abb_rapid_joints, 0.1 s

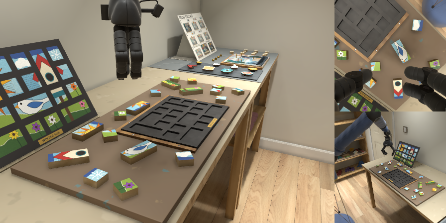R joints -20 130 10 112 -61 28 32, 631 -564 1012, -1 0 -100, -14 99 0, 54, tips 0 -44 172, 15 32 161, -15 32 161. Torso joints 591. Base. Camera 594 104 1190, -8 -92 -38, -100 8 3
MoveAbsJ [-20.3,129.9,9.8,111.6,-61.5,28.4,31.5], vmax, fine, tool0;
g_MoveTo 53.5;
Set_thumb [0.0,-43.8,172.0];
Set_index [15.2,32.3,160.6];
Set_middle [-15.2,32.3,160.6];
Set_torso [590.8];
Set_base [0.0,0.0,0.0];

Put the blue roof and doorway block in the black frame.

MoveAbsJ [-24.2,130.4,11.6,110.4,-59.1,27.4,31.8], vmax, fine, tool0;
g_MoveTo 41.6;
Set_thumb [0.0,-32.9,158.8];
Set_index [15.2,30.5,160.0];
Set_middle [-15.2,30.5,160.0];
Set_base [0.0,0.2,0.0];
